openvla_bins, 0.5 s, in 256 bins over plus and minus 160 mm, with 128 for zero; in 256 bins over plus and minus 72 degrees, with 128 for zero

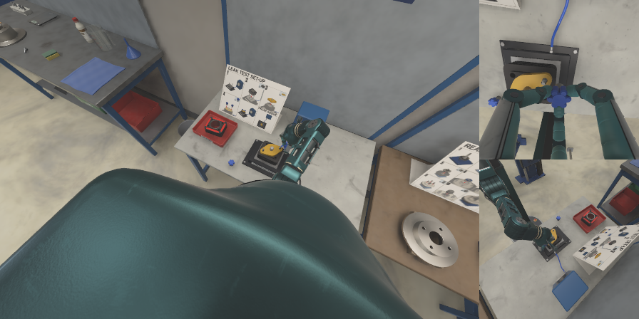R 247 -65 825, 0 42 91, 61 72 -33, 25, tips 0 -20 151, 18 10 150, -18 10 151. Base. Camera 903, 0 -43 -90

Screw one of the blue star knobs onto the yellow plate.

111 113 126 128 119 110 17 128 122 133 135 132 136 121 132 137 128 128 128
